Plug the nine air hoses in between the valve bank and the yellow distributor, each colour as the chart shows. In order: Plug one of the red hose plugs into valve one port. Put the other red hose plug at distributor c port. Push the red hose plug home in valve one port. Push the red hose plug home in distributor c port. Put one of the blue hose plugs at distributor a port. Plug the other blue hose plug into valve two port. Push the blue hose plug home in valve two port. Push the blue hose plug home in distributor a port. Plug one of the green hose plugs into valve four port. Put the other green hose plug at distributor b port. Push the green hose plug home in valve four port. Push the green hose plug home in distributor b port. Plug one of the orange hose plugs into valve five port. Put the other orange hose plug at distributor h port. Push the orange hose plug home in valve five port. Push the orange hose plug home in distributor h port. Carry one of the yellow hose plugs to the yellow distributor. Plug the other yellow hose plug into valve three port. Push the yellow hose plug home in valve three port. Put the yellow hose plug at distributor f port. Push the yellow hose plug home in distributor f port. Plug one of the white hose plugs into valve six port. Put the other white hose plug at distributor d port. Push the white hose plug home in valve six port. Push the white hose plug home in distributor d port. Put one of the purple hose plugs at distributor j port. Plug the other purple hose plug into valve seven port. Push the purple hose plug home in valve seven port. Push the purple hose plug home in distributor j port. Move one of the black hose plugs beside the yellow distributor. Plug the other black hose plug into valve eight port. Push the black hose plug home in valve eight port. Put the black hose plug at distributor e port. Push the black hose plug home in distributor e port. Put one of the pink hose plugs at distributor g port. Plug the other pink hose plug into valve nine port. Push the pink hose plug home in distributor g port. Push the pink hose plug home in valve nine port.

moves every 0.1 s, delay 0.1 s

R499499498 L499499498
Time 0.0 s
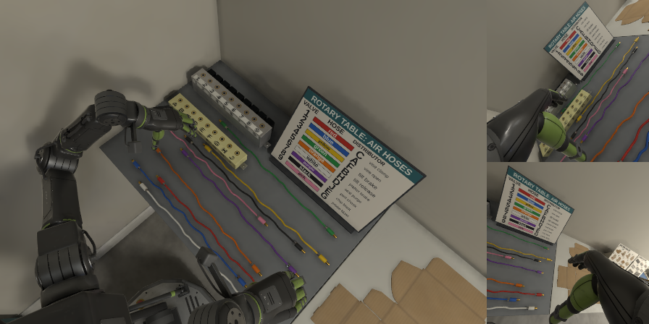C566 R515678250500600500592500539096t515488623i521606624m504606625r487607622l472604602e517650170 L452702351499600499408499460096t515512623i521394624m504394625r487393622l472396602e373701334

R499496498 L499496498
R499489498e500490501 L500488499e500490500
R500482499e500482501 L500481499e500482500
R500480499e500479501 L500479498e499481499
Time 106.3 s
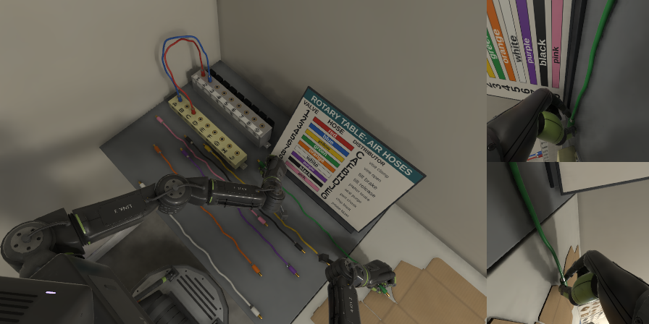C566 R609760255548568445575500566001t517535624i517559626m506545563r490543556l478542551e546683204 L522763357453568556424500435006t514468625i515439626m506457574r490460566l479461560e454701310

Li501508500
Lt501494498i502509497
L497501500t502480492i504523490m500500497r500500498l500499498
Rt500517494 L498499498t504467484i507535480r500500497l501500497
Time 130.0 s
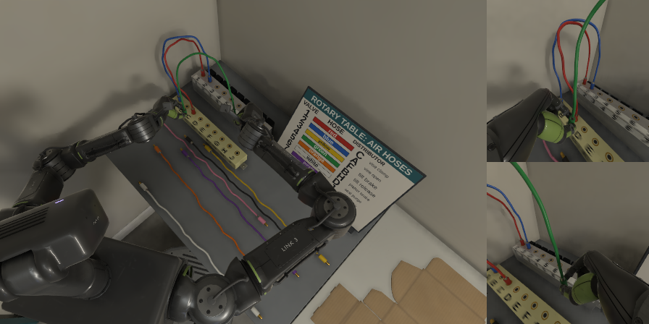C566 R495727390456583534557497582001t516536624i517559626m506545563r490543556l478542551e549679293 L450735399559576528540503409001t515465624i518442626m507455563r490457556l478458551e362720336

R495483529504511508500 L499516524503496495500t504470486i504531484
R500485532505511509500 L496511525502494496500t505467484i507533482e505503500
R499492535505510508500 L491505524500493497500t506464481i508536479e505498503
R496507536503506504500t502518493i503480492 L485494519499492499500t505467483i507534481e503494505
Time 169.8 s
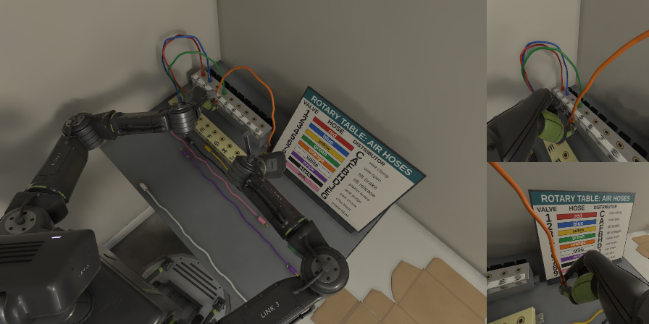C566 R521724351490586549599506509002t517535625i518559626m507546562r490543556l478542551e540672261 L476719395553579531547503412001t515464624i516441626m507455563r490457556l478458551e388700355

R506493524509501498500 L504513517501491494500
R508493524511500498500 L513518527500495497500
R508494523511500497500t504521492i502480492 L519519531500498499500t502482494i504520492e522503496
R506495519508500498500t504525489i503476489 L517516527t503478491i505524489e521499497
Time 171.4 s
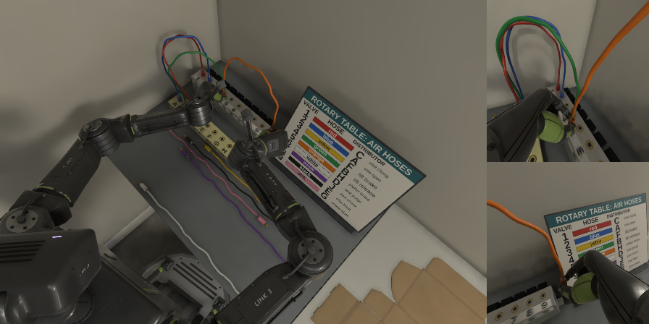C566 R525720368495575566600500508001t518536624i516559626m507546562r489543555l478542550e536675266 L484731412555574538558500418001t515465624i516442625m507455562r490456556l478458551e399703352

L514505504
L513505504501500500500
L510503503
Rt499518493i504481492 L506501501
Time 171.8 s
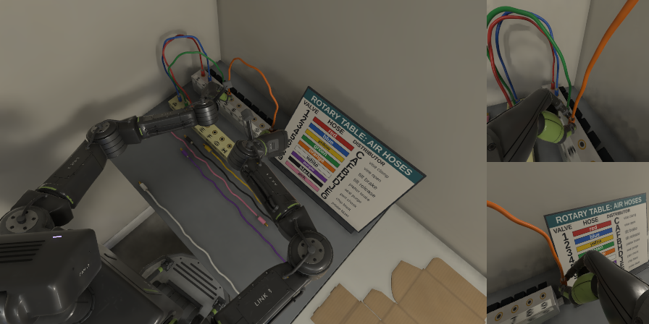C566 R525720368494575566600500508001t517536624i516559626m507546562r489543555l478542550e536675266 L490734415555574539558501418001t515465624i516442625m507455563r490456556l478458551e406703350

hold
hold
hold
hold
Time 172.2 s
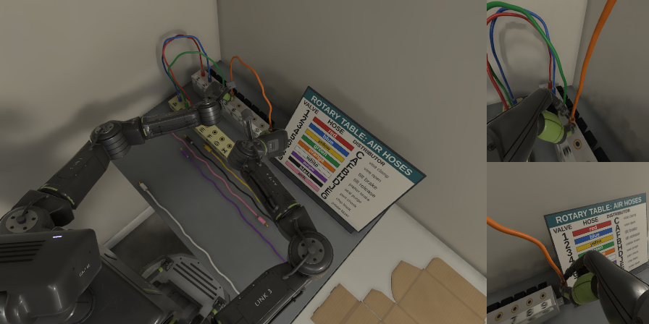C566 R525720368494575566600500508001t513535624i519558626m507546562r489543555l478542550e536675266 L491734415555574539558501418001t515465624i516442625m507455563r490456556l478458551e406703350

Rt505519494i500482493
hold
hold
hold
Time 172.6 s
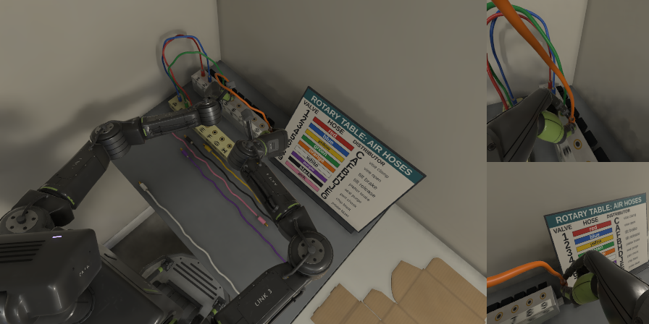C566 R525720368494575566600500508001t513536624i519558626m507546562r489543555l478542550e536675266 L491734415555574539558501418001t515465624i516442625m507455563r490456556l478458551e406703350

Rt507518493i500481492
hold
hold
hold
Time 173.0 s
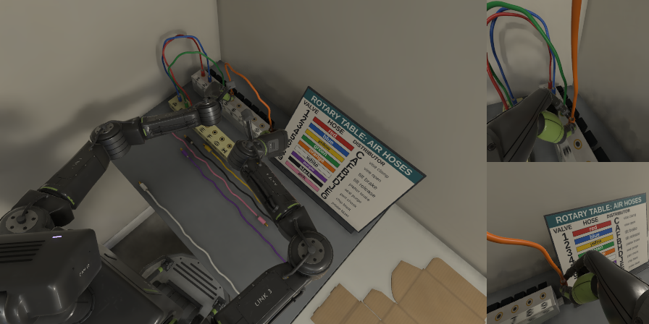C566 R525720368494575566600500508002t516535625i516558626m507546562r489543555l478542550e536675266 L491734415555574539558501418001t515465624i516442625m507455563r490456556l478458551e406703350

L499500500500500502500
Rt501519493i503482493 L499502501499500503500
L499502502499500502500
L499502502
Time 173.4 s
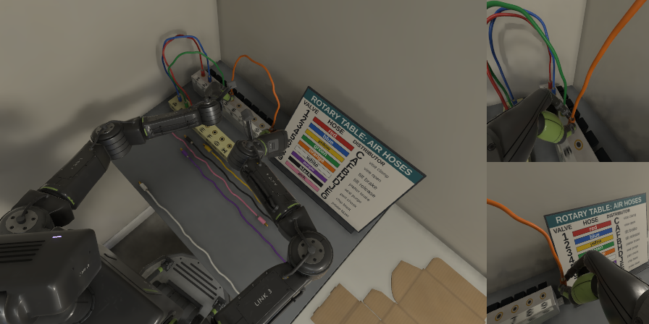C566 R525720368494575566600500508001t518535624i516558626m507546562r489543555l478542550e536675266 L491735416553576538557501418001t515465624i516442625m507455563r490456556l478458551e408703350

L499502501
L499502500
Rt500519493 L499501500
hold
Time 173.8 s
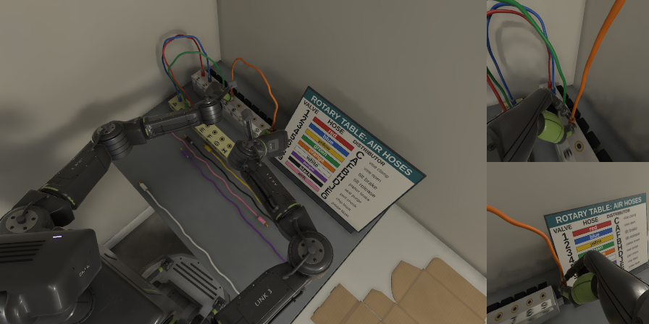C566 R525720368494575566600500508001t518536624i516558626m507546562r489543555l478542550e536675266 L491736417552576538558502418001t516465624i516442625m507455563r490456556l478458551e408703350

hold
hold
Rt499518493i503481492
hold
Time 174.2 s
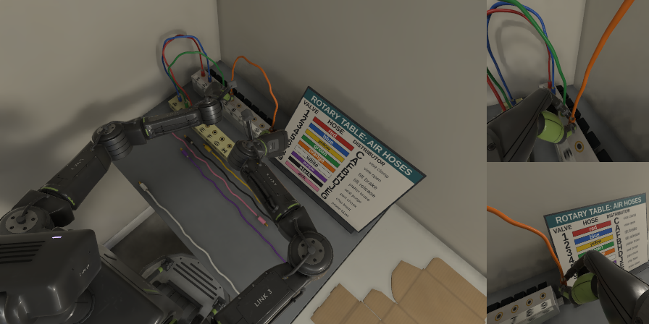C566 R525720368494575566600500508001t517536624i516559626m507546562r489543555l478542550e536675266 L491736417552576538558501418001t516465624i516442625m507455563r490456556l478458551e408703350

L499502498t501483494i503519492
L499505497t501479492i504522490
L499507497t502475490i505526488
L500508497t503472487i506529485
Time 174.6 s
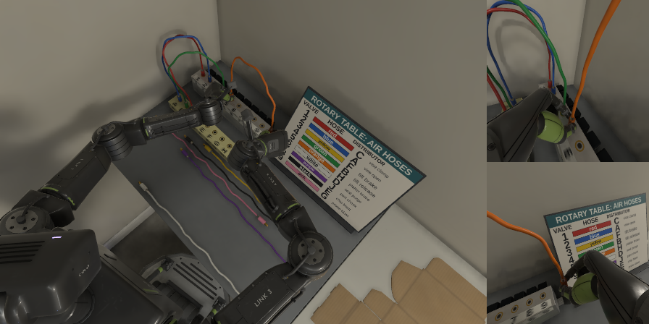C566 R525720368495575566600500508002t515535624i516558625m507546562r489543555l478542550e536675266 L490737416553576539558502418001t516465624i517442625m507455563r490456556l478458551e408704350

L500508498t503468485i505532482
L500505499t504465482i507535479
hold
Lt504465482
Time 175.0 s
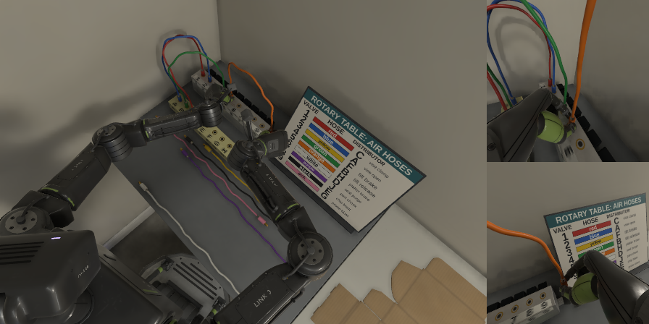C566 R525720368495575566600500508002t515535624i516558625m507546562r489543555l478542550e536675266 L490738416553576539558502418001t516464624i516442625m507455563r490456556l478458551e408704349

hold
hold
hold
hold
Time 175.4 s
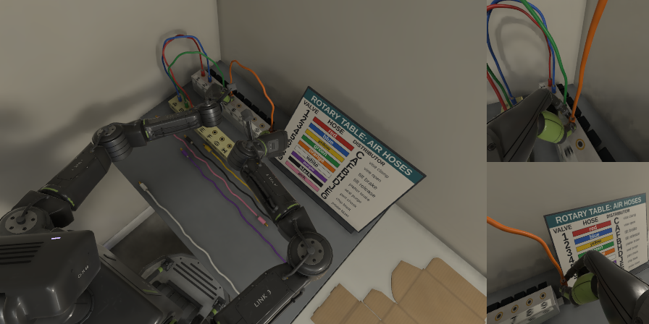C566 R525720368494575566600500508002t515535624i516558625m507546562r489543555l478542550e536675266 L490738416553576539558502418000t516464624i516442625m507455563r490456556l478458551e408704349

L500503499t501481493i503519492
L500502499t500501500i500501500
L500500499t500502500i500498500
L499496499t500504500i500496500
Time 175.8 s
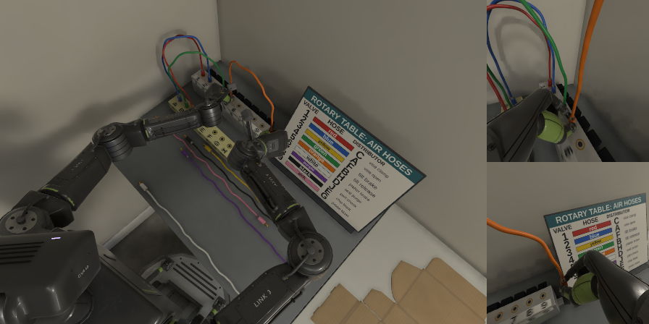C566 R525720368494575566600500508002t515535624i516558625m507546562r489543555l478542550e536675266 L490738416553576539558502418003t516465624i516441625m507455563r490456556l478458551e408704349

L498489499t500504500
L497483498e498491504
L497487498t500502500m500500502r500501502l500500501
Li499499500m500502506r500503504l501502505
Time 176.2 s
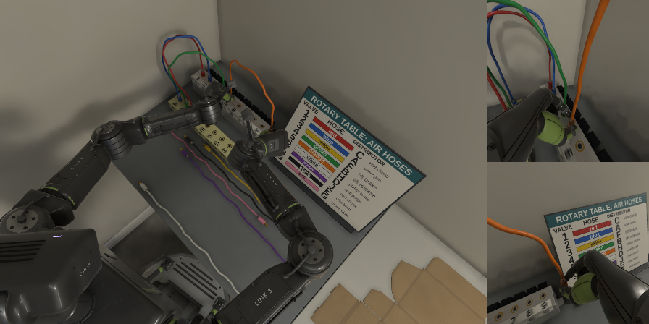C566 R525720368494575566600500508002t515535624i516558625m507546562r489543555l478542550e536675266 L490735416552576538558501418008t516469624i516438625m507455563r490456556l478458551e407702350

Lt499501500m500501505r500503507l501501504
Lm499501507r500501504l501503504
Li500499500r500500502l501501504
Lm499500505r500500502l501501504
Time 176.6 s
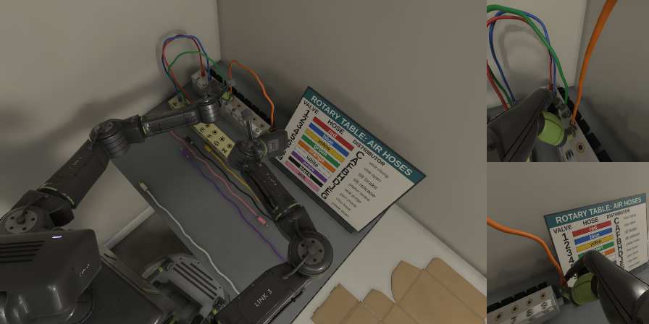C566 R525720368495575566600500508002t515535624i516558625m507546562r489543555l478542550e536675266 L490734416552576538558502418009t515470624i515436625m506457570r490459562l478461556e407702351

L500498499t500496500i501505500m500500504r500501504
L501499501i500505500
L501499501499500500500i500505500
L500498500t500497500i501505500
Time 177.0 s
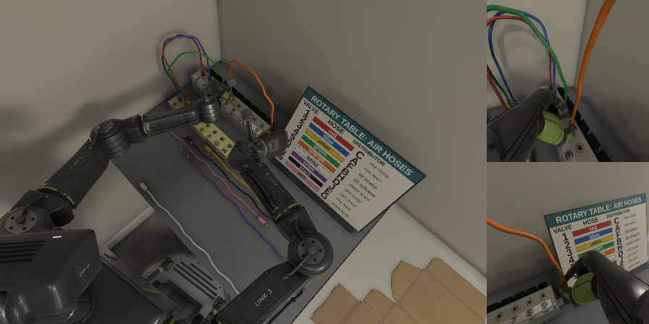C566 R525720368495575566600500508002t515535624i516558625m507546562r489543555l478542550e536675266 L490734417552576538558501418005t515468624i516439626m506457574r490460565l479461559e407701351

L500497499t500497500i501505500
Li501505500
L499499499t500497500i500505500
L499500499t499500500i500502499
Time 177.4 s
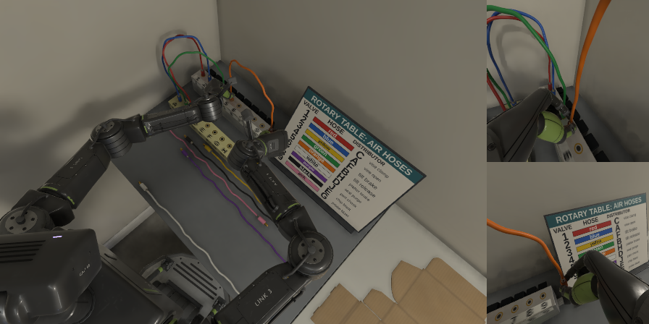C566 R525720368494575566600500508002t515535624i516558625m507546562r489543555l478542550e536675266 L490733417552576538558501418000t515465624i516444626m506457575r490460566l479461559e408701350

L499502499t501488497i502513495m500500498r500499499l500499499
L499505498t502477491i504524489m500500497r500500497l500500498
L499507498t503470487i506530485m500500497l501500497
L498510499m500500497r500500497l501500497
